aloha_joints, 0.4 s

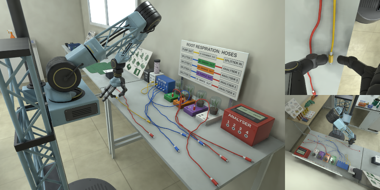R joints 2 60 53 121 -75 40 -80, 458 376 27, -5 8 -100, -100 -2 5, 22, tips 0 -23 158, 30 125 157, 0 22 160, -30 124 157. Torso joints 607. Base. Camera -23 -839 659, 46 78 -43, 86 -51 0
[0.036, 1.056, 0.921, 2.107, -1.303, 0.697, -1.397, 0.14, 0.000, -0.023, 0.158, 0.030, 0.125, 0.157, 0.000, 0.022, 0.160, -0.030, 0.124, 0.157, 0.607, 0.000, 0.000, 0.000]

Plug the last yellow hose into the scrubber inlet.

[0.036, 1.067, 0.907, 2.105, -1.318, 0.690, -1.410, 0.14, 0.000, -0.024, 0.158, 0.030, 0.124, 0.157, 0.000, 0.022, 0.160, -0.030, 0.124, 0.157, 0.607, 0.000, 0.000, 0.000]
